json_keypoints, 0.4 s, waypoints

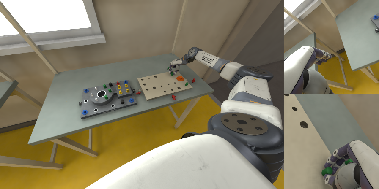R 576 -571 40, 0 0 -100, 94 34 0, 7, tips 15 34 124, 24 58 126, 6 53 124, -10 40 61, -21 39 56. L 373 399 325, 0 0 -100, -100 0 0, 96, tips 15 12 123, 21 -106 124, 4 -106 125, -13 -107 122, -28 -104 102. Base. Head -28 50. Camera 118 -36 542, 56 -30 -77, -47 -88 0
{"right": {"points": [575.4, -571.3, 159.5, 563.2, -575.7, 39.5, 588.2, -566.7, 39.6], "thumb": [15.2, 34.2, 123.6], "index": [24.3, 58.3, 125.7], "middle": [6.1, 53.2, 124.4], "ring": [-9.6, 40.1, 61.4], "little": [-20.6, 39.5, 55.6]}, "left": {"points": [372.9, 399.1, 444.6, 314.9, 399.2, 324.6, 430.9, 399.0, 324.6], "thumb": [15.0, 12.0, 123.1], "index": [21.1, -105.6, 124.2], "middle": [4.0, -106.2, 125.3], "ring": [-12.6, -106.9, 121.5], "little": [-28.2, -104.4, 102.2]}, "base": [0.0, 0.0, 0.000], "head": [-0.493, 0.875]}

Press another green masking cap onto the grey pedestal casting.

{"right": {"points": [577.0, -558.1, 183.1, 568.0, -561.6, 63.1, 586.8, -554.7, 63.2], "thumb": [17.0, 48.6, 118.7], "index": [21.9, 47.3, 121.8], "middle": [5.9, 48.5, 122.1], "ring": [-9.7, 40.1, 58.4], "little": [-20.8, 40.1, 52.7]}, "left": {"points": [372.9, 399.0, 444.6, 314.8, 399.1, 324.6, 430.8, 398.9, 324.5]}, "base": [0.0, -0.1, 0.000], "head": [-0.479, 0.872]}
